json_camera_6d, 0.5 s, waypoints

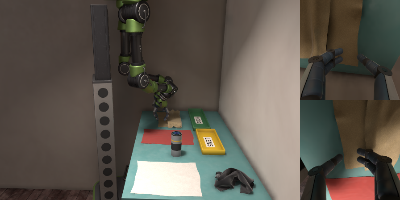R 81 132 1839, 3 96 28, 100 -1 -6, 34, tips 0 -26 145, 12 25 146, -12 25 146. L 82 77 2024, 6 96 28, -100 4 6, 34, tips 0 26 145, 12 -25 147, -12 -25 147. Base. Camera 1491, -1 -96 -28
{"right": {"position": [0.081, 0.132, 1.839], "rotation": [0.053, -0.286, 0.957, 0.998, -0.015, -0.060], "gripper": 0.034, "thumb": [0.000, -0.026, 0.145], "index": [0.012, 0.025, 0.146], "middle": [-0.012, 0.025, 0.146]}, "left": {"position": [0.082, 0.077, 2.024], "rotation": [-0.050, 0.287, -0.957, -0.997, 0.041, 0.065], "gripper": 0.034, "thumb": [0.000, 0.026, 0.145], "index": [0.012, -0.025, 0.147], "middle": [-0.012, -0.025, 0.147]}, "base": [0.000, 0.000, 0.000]}

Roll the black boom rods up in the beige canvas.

{"right": {"position": [0.088, 0.155, 1.847], "rotation": [0.053, -0.285, 0.957, 0.998, -0.013, -0.059], "gripper": 0.034, "thumb": [0.000, -0.027, 0.145], "index": [0.012, 0.025, 0.146], "middle": [-0.012, 0.025, 0.146]}, "left": {"position": [0.088, 0.099, 2.031], "rotation": [-0.056, 0.284, -0.957, -0.998, 0.010, 0.062], "gripper": 0.034, "thumb": [0.000, 0.026, 0.145], "index": [0.012, -0.025, 0.147], "middle": [-0.012, -0.025, 0.147]}, "base": [0.000, 0.000, 0.000]}
